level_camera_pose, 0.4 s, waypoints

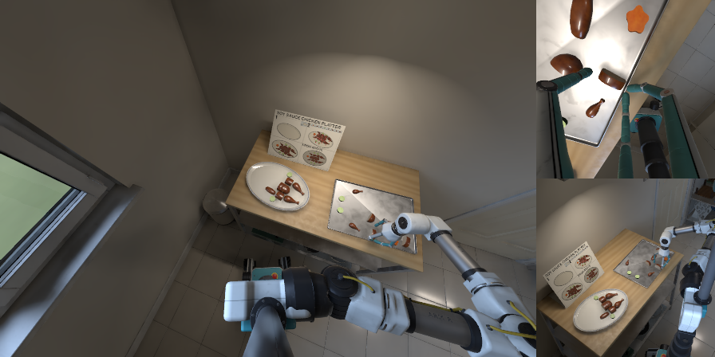R 542 990 193, 0 100 0, -40 0 -92, 50, tips 0 -76 199, 8 5 199, -8 5 199. Base. Camera 1036, -1 87 49, 100 1 0
R636747298500600500460500408050t500500500i500500500m500500500 B500500500

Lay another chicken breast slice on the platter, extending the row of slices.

R636752298500600500460500408049
